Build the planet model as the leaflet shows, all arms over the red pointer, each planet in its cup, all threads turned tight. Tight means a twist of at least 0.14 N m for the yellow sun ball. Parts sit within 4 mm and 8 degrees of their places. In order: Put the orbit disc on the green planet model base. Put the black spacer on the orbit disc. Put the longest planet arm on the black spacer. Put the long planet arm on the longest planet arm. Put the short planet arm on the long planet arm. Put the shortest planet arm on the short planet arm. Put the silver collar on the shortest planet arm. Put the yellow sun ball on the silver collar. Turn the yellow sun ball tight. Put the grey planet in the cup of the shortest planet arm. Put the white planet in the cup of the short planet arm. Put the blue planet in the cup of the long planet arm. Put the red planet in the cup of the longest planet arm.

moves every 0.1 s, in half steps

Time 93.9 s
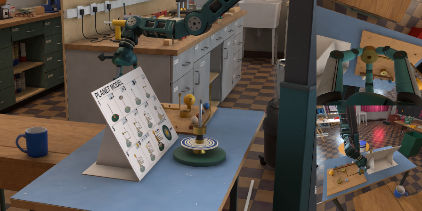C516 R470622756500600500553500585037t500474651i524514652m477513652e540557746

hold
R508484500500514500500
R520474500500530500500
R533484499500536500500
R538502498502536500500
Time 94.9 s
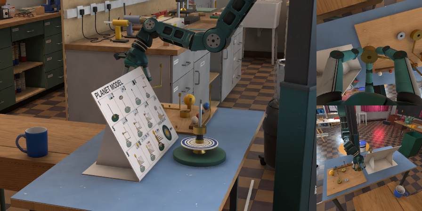C516 R481623756500600499588500548037t500474651i524514652m477513652e558572739

R538424474502510500500
R555418460
R570430451500502498500
R576444444
R577454439499498496500
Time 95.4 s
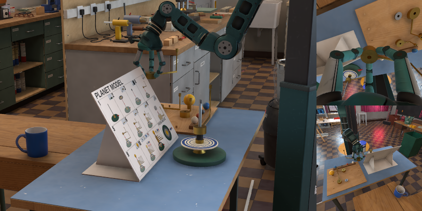C516 R497604745499600500590501543037t500474651i524514652m477513652e568578733

R576462433501492496500
R575470428502490498500
R574476422500486498500
R571480416499482496500
R564484412499478496500
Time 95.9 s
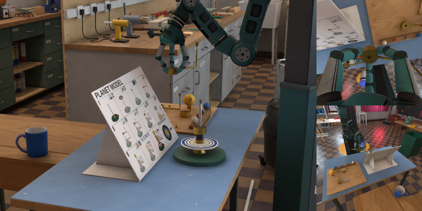C516 R517597725500600501585499552037t500474651i524514652m477513652e581582725

R559490408500474498500
R550494404500470498500
R543498399500466498500
R536502395500464498500
R529506394500464498500
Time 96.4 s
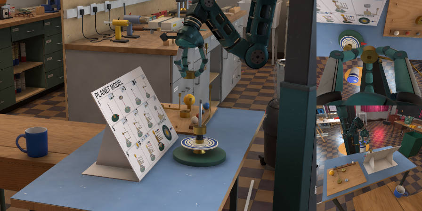C516 R530595702501600501570499571037t500474651i524514652m477513652e588583721

R523512393500466498500
R517516394500470498500
R515520405500474498500
R514522420498478500500
R515520442498484500500
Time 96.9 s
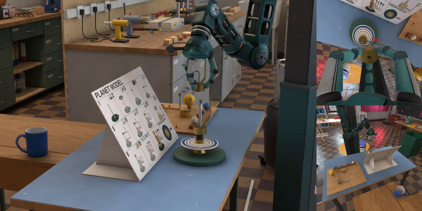C516 R536600673501600502547497588037t500474651i524514652m477513652e587583716

R511516463500490500500
R507508482
hold
hold
hold
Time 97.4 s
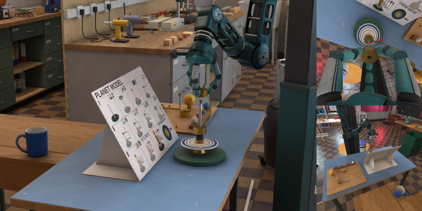C516 R537603668501600502543498590037t500474651i524514652m477513652e587583715

R500506500498500500500
R500514500
R500514502
R500512502500498500500
R500512500
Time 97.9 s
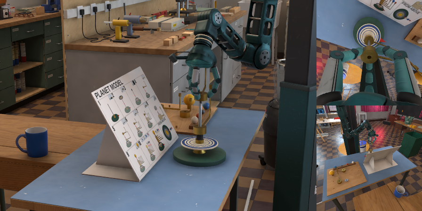C516 R537606668501600501543498590037t500474651i524514652m477513652e589583717

R500510500
R500504500
hold
hold
R500516500500502500500
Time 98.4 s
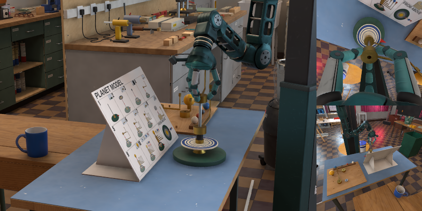C516 R537608668501600501542498591037t500474651i524514652m477513652e590583717

R500536500500506500500
R500552502500506500500
R500558500500506500500
R500560500500508500500
R500554500500508502500
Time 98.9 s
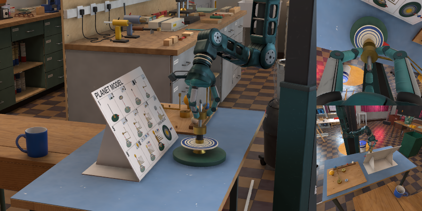C516 R537622668501600501548498588037t500474651i524514652m477513652e595584721

R500542500500506502500
R502528500
R502514500
hold
R500498500
hold
R500500500t500507497i489493495m511493495
